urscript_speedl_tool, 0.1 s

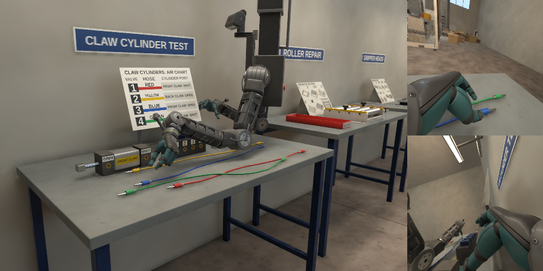R 42 243 1755, 11 41 -90, -71 -60 -36, 96, tips 15 -12 123, 21 106 124, 4 106 125, -13 107 122. L -177 347 1089, -56 71 -43, -61 0 79, 16, tips 15 -25 124, 15 -68 125, 6 -43 75, -10 -40 66. Base. Camera 413, 0 21 98, 100 -1 0

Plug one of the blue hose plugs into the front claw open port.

speedl(in_tool([0.000, 0.000, 0.000, 0.00, 0.00, 0.00]), a=5) # right
rq_move(0) # right
set_thumb([0.000, 0.000, 0.000]) # right
set_index([0.000, 0.000, 0.000]) # right
set_middle([0.000, 0.000, 0.000]) # right
set_ring([0.000, 0.000, 0.000]) # right
speedl(in_tool([-0.048, 0.007, 0.062, 0.05, 0.00, -0.06]), a=5) # left
rq_move(213) # left
set_thumb([0.000, 0.000, 0.000]) # left
set_index([0.000, 0.000, 0.000]) # left
set_middle([0.000, 0.000, 0.000]) # left
set_ring([0.000, 0.000, 0.000]) # left
set_base([0.000, 0.000, 0.00])
